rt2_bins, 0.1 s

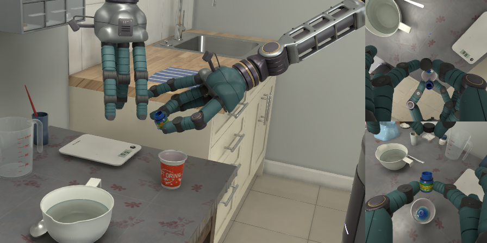R 657 -268 195, 66 57 -49, 68 -73 7, 26, tips 0 -28 231, 37 124 232, 0 26 235, -37 124 232. L 761 -175 274, -1 4 -100, 60 -80 -3, 24, tips 0 27 231, 37 -125 232, 0 -25 235, -37 -125 232. Camera 225 861 641, 31 -89 -34, -93 -35 7

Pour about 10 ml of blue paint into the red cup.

0 137 136 128 134 119 119 242 128 128 128 128 128 128 128 128 128 128 128 128 128 128 128 128 128 128 244 128 128 128 128 128 128 128 128 128 128 128 128
